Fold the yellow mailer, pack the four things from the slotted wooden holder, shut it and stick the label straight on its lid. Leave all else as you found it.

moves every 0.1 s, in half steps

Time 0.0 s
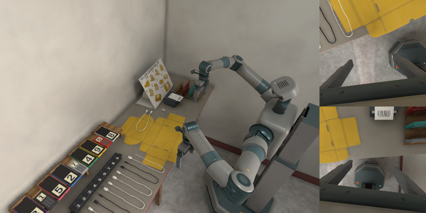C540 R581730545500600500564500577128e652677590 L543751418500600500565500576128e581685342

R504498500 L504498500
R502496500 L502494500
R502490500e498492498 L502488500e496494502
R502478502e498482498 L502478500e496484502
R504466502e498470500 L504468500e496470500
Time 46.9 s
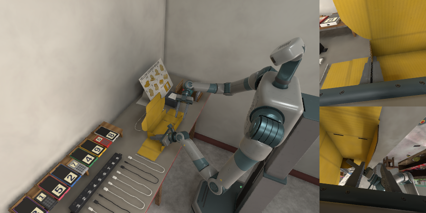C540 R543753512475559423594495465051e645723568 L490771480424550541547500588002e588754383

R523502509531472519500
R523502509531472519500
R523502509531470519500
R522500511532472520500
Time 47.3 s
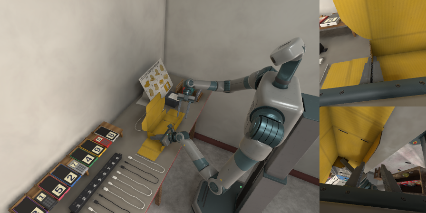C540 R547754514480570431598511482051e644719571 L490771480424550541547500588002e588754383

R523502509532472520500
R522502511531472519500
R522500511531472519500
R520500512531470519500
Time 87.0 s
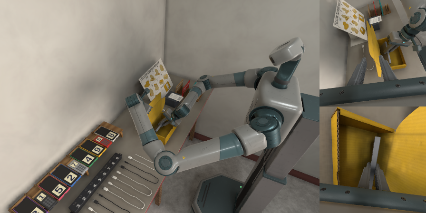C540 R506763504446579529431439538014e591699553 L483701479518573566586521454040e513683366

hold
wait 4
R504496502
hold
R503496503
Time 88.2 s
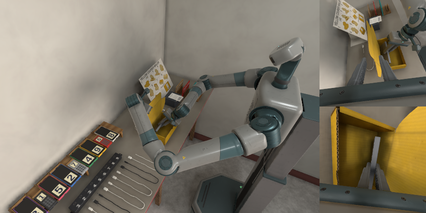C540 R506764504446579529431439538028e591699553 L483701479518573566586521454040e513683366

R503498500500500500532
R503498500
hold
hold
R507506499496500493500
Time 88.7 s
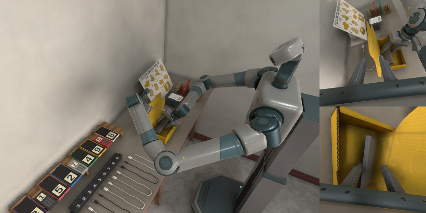C540 R506764504446579529431439538061e591699553 L483701479518573566586521454040e513683366

R516520494489500480500
R522530489483500470500e489490496
R525534487479500463500
R527530486477500459500
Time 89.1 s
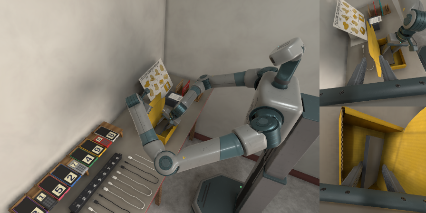C540 R509768503459588523423453543060e590698552 L483701479518573566586521454040e513683366

R527524488477500459500
R524490488479500465500
R518436490484500474500
R514386491490500482500
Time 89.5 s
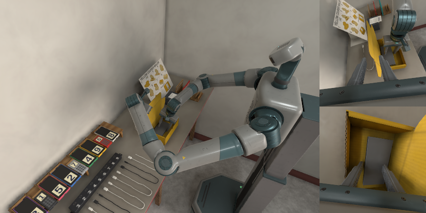C540 R512768501479597512415476547060e588695552 L483701479518573566586521454040e513683366

R512362495493500488500
R526380515494498489500
R550420555495500491500e527454558
R577460590497500490500
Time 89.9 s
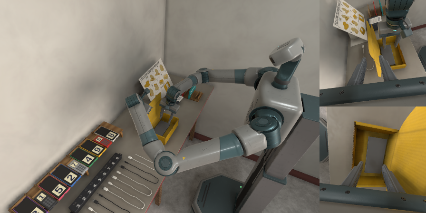C540 R516748503485599508414483547060e587685557 L483701479518572566586521454040e513683366

R589480608495500491500
R593486613495500491500
R592486611495500491500
R592486611497500490500
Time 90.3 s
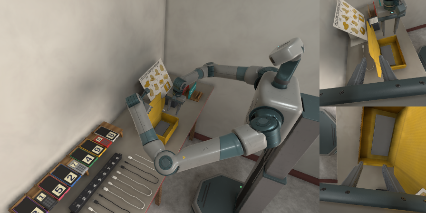C540 R531745522490599505413489548060e603682573 L483701480518573566586521454040e513683366

R590486609497500490500
R587490612496500493500
R584494615496500493500
R578496617496500493500e600474552
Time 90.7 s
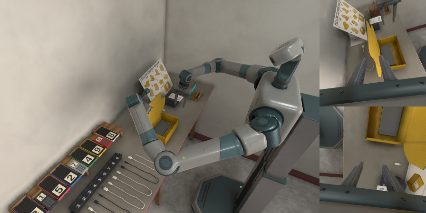C540 R546743541494600503412494548060e621679585 L483701479518573566586521454040e513683366

R572498622e597472545
R568502623499500496500
R565504626
R563506624500498497500
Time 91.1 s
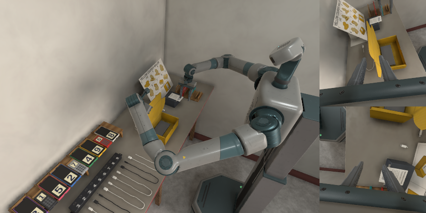C540 R557744562497600501412497548060e638674593 L483701480518573566586521454040e513683366

R562506628500498497500
R560506627
R562506628
R563506627499500498500
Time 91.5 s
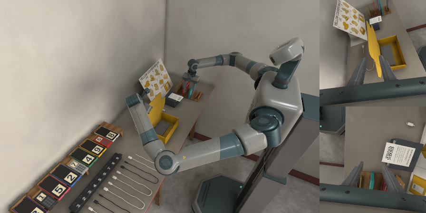C540 R568745584498600501412498547060e653671596 L483701480518573566586521454040e513683366

R563506627499498498500e553480508
R562506625e542478507
R559506625502498499500e537486503
R554514609e527496501
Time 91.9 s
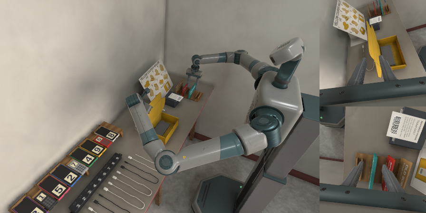C540 R578747606500600500411500546060e663668598 L483701480518573566586521454040e513683366

R542530582502500499500e510506500
R525550549
R513568523
R505564506
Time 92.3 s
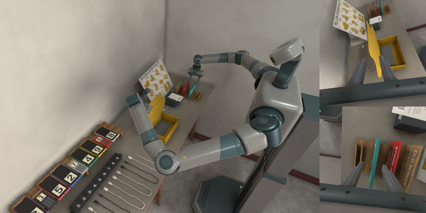C540 R583755618500600499411501546060e664669597 L483701480518573566586521454040e513683366

R502540499
hold
hold
hold
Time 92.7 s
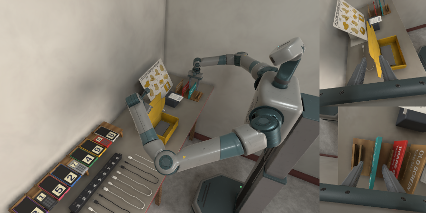C540 R583760618500600500411500546060e664671597 L483701480518573566586521454040e513683366

hold
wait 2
R499496496
R498496494
hold
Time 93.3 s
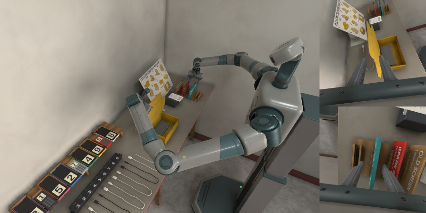C540 R583760618500600500411500546060e664671597 L483701480518573566586521454040e513683366

hold
hold
R503498497500500500460
R503498497500500500460
R503498497500500500460
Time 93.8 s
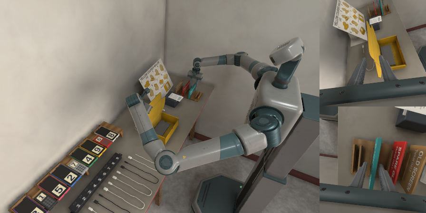C540 R583760618500600500411500546021e664671597 L483701480518573566586521454040e513683366

R500496497500500500479
hold
hold
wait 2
R506490495
